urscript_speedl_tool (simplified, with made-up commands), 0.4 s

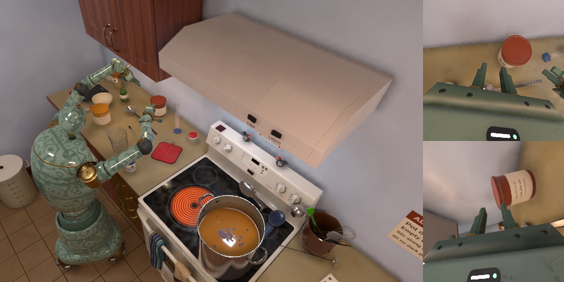R -327 1219 1584, 12 17 98, -2 99 -17, 32. L -460 1137 1759, 55 80 25, 42 -1 -91, 29. Base. Camera 1375, 5 69 72, 100 -7 0

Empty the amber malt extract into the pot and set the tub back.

right: speedl(in_tool([-0.003, 0.010, 0.029, 0.00, 0.00, 0.00]), a=5)
right: rq_move(182)
left: speedl(in_tool([0.000, 0.000, 0.000, 0.00, 0.00, 0.00]), a=5)
left: rq_move(188)
set_base([0.000, 0.000, 0.000])
